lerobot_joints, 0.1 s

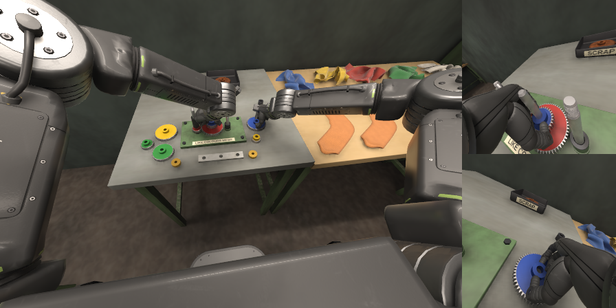R joints 104 46 -123 101 56 -40 92, 599 -182 9, 5 29 -96, 98 -18 0, 12, tips 14 21 90, 14 55 91, 5 36 61, -9 34 54, -18 33 49. L joints 117 0 -130 90 81 -69 148, 576 0 56, 23 -18 -96, -62 -79 0, 15, tips 16 -20 91, 14 -57 92, 6 -38 53, -9 -36 47, -18 -35 43. Torso joints 612. Base. Camera 126 -11 453, 59 -8 -80, -14 -99 0
{"right_j1.pos": 103.5, "right_j2.pos": 46.2, "right_j3.pos": -122.6, "right_j4.pos": 100.6, "right_j5.pos": 55.6, "right_j6.pos": -40.2, "right_j7.pos": 91.7, "right_grip.pos": 15, "right_thumb_x.pos": 14.5, "right_thumb_y.pos": 20.7, "right_thumb_z.pos": 89.6, "right_index_x.pos": 14.5, "right_index_y.pos": 54.8, "right_index_z.pos": 91.0, "right_middle_x.pos": 5.3, "right_middle_y.pos": 36.2, "right_middle_z.pos": 60.6, "right_ring_x.pos": -8.6, "right_ring_y.pos": 33.8, "right_ring_z.pos": 54.0, "right_little_x.pos": -17.7, "right_little_y.pos": 32.6, "right_little_z.pos": 48.7, "left_j1.pos": 117.4, "left_j2.pos": -0.3, "left_j3.pos": -130.2, "left_j4.pos": 89.8, "left_j5.pos": 81.2, "left_j6.pos": -69.3, "left_j7.pos": 147.6, "left_grip.pos": 18, "left_thumb_x.pos": 15.7, "left_thumb_y.pos": -20.2, "left_thumb_z.pos": 91.1, "left_index_x.pos": 14.3, "left_index_y.pos": -57.2, "left_index_z.pos": 92.1, "left_middle_x.pos": 5.6, "left_middle_y.pos": -38.1, "left_middle_z.pos": 52.6, "left_ring_x.pos": -8.9, "left_ring_y.pos": -35.9, "left_ring_z.pos": 46.9, "left_little_x.pos": -18.5, "left_little_y.pos": -35.5, "left_little_z.pos": 42.9, "t1.pos": 612.0, "forward.pos": 0.0, "left.pos": 0.0, "turn_left.pos": 0.0}

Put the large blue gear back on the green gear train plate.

{"right_j1.pos": 103.1, "right_j2.pos": 46.1, "right_j3.pos": -122.6, "right_j4.pos": 100.3, "right_j5.pos": 55.4, "right_j6.pos": -40.0, "right_j7.pos": 91.8, "right_grip.pos": 0, "right_thumb_x.pos": 16.5, "right_thumb_y.pos": 41.5, "right_thumb_z.pos": 81.4, "right_index_x.pos": 18.5, "right_index_y.pos": 35.8, "right_index_z.pos": 79.5, "right_middle_x.pos": 5.3, "right_middle_y.pos": 36.2, "right_middle_z.pos": 57.9, "right_ring_x.pos": -8.6, "right_ring_y.pos": 33.8, "right_ring_z.pos": 52.7, "right_little_x.pos": -17.0, "right_little_y.pos": 32.6, "right_little_z.pos": 47.6, "left_j1.pos": 119.3, "left_j2.pos": 0.7, "left_j3.pos": -128.7, "left_j4.pos": 90.0, "left_j5.pos": 83.0, "left_j6.pos": -70.6, "left_j7.pos": 145.4, "left_grip.pos": 24, "left_thumb_x.pos": 15.2, "left_thumb_y.pos": -16.2, "left_thumb_z.pos": 90.7, "left_index_x.pos": 13.8, "left_index_y.pos": -61.2, "left_index_z.pos": 91.6, "left_middle_x.pos": 5.6, "left_middle_y.pos": -37.6, "left_middle_z.pos": 52.8, "left_ring_x.pos": -9.1, "left_ring_y.pos": -36.0, "left_ring_z.pos": 46.6, "left_little_x.pos": -18.1, "left_little_y.pos": -35.5, "left_little_z.pos": 43.0, "t1.pos": 611.8, "forward.pos": 0.1, "left.pos": 0.0, "turn_left.pos": 0.0}
